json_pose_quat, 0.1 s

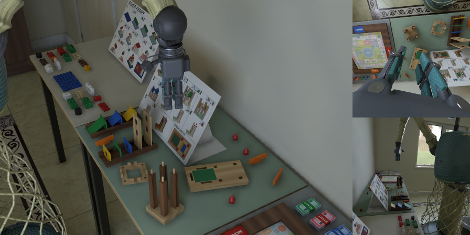R 420 -607 442, 0 0 -100, 59 81 0, 34. Base. Camera -306 -1383 1140, 56 59 -58, 72 -70 -2
{"arm": {"position": [0.420, -0.607, 0.442], "rotation": [0.000, 0.311, 0.950, 0.000], "gripper": 0.034}, "base": [0.000, 0.000, 0.000]}

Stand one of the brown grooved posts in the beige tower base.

{"arm": {"position": [0.418, -0.609, 0.390], "rotation": [0.003, 0.428, 0.904, -0.001]}}
